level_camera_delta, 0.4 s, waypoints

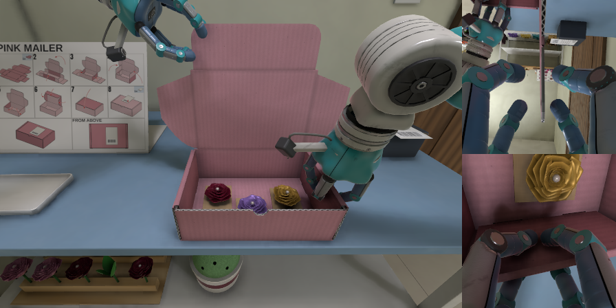R 161 232 253, 1 96 27, 71 -19 67, 11, tips 0 -11 123, 12 0 123, 0 13 123, -13 0 122. L -59 15 370, 84 54 -4, -38 65 66, 37, tips 0 25 123, 26 0 123, 0 -26 123, -25 0 123. Base. Head 0 32. Camera 287, 0 53 85, 100 0 0

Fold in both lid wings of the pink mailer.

R500500500500500500490t500518490i477500484m500475483r524500484 L509501494550522497495t500498500i496500500m500503500r502500500 B500500500
